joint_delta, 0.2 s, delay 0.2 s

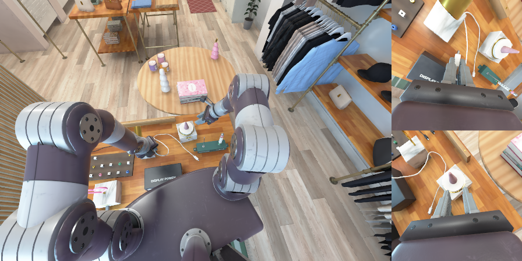R joints 28 3 77 73 69 40 42, 437 -235 983, 40 47 -79, 77 -64 1, 30. L joints -23 6 50 111 -39 -6 -102, 363 48 984, 26 -17 -95, 24 -94 24, 12. Torso joints 803. Base. Camera 4 -27 1669, 47 -20 -86, -40 -92 0

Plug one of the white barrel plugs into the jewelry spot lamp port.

R498499500501501499501500 L537482547479469470440488 B500500500
